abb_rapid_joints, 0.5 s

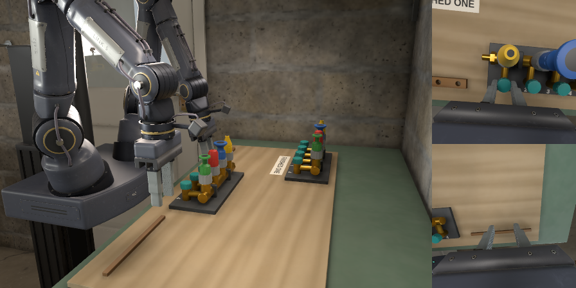R joints -41 18 -56 115 -6 50 -10, 377 -287 145, 0 0 -100, 1 -100 0, 42. L joints -59 24 -47 140 -17 17 30, 314 151 78, 20 0 -98, 1 -100 0, 28. Torso joints 512. Base. Camera 715 -909 447, -32 91 -27, 94 33 -3
T_ROB_R: MoveAbsJ [-40.8,17.7,-55.7,115.0,-6.4,50.0,-9.9], vmax, fine, tool0;
T_ROB_R: g_MoveTo 41.7;
T_ROB_L: MoveAbsJ [-59.3,24.2,-47.2,140.5,-16.7,17.0,30.0], vmax, fine, tool0;
T_ROB_L: g_MoveTo 28.5;
Set_torso [511.8];
Set_base [0.0,0.0,0.0];

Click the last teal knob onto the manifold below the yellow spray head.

T_ROB_R: MoveAbsJ [-40.7,17.9,-55.7,114.9,-6.3,50.1,-10.0], vmax, fine, tool0;
T_ROB_L: MoveAbsJ [-55.9,27.1,-44.8,140.9,-15.7,13.4,29.2], vmax, fine, tool0;
T_ROB_L: g_MoveTo 0.0;
Set_base [-0.2,0.1,0.0];
